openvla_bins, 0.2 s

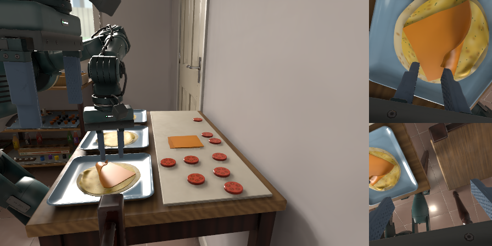R -179 -26 309, -4 95 31, 4 31 -95, 110. L -186 78 565, -4 95 31, -93 8 -36, 32. Base. Camera 310, 3 -95 -31

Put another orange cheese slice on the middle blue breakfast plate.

128 128 128 128 128 128 255 156 119 152 129 103 118 75 128 128 128
